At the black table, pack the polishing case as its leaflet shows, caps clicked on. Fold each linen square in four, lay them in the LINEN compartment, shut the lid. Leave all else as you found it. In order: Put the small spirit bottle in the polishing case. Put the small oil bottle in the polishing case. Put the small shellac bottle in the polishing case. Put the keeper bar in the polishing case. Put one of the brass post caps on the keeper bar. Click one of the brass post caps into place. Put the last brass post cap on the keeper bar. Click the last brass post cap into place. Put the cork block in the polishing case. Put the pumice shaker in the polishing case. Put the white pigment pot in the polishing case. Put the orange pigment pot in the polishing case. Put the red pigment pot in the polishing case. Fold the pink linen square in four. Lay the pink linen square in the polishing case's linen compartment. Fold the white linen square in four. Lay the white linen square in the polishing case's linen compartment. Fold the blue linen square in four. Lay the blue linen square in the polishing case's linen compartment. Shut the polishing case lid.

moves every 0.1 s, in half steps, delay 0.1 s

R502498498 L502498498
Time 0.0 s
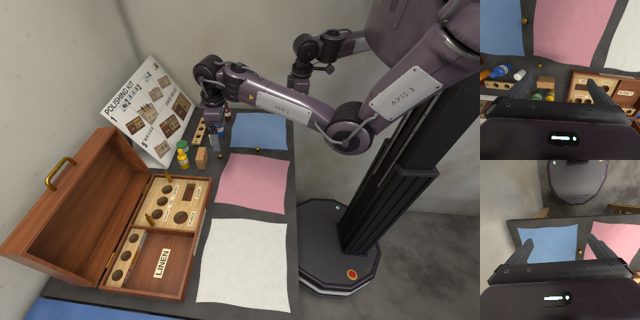C547 R545632435500600500491500400110e633578457 L475625391500600500490500400110e554584347

B503501496
B510502485
B521504471
B531506457
B539508446
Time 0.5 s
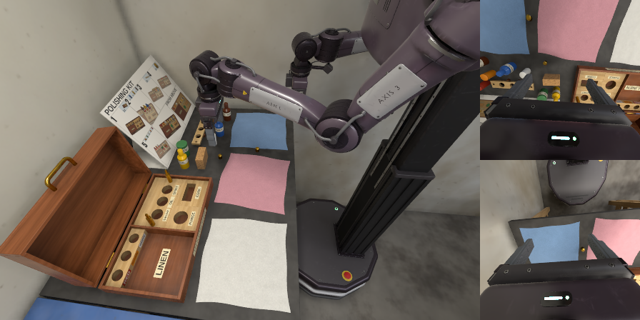C547 R542632439500600500483500402110e630578454 L469624400500600500482500402110e542583351

B545508437
B549509432
B550509431
B548508432
B544507437
